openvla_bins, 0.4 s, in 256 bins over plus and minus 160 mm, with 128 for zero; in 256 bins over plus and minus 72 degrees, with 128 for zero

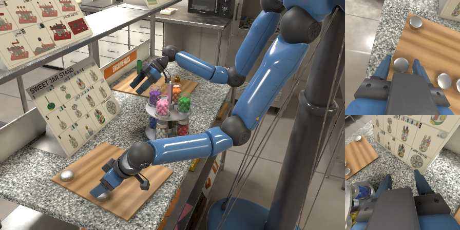R -166 -122 1446, -70 71 -1, -48 -46 75, 62. L -231 230 1024, -64 53 56, 36 -44 82, 61. Base. Camera 1623, 4 -87 -50

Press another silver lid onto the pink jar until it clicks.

128 128 128 128 128 128 167 127 142 136 128 128 128 165 128 128 128
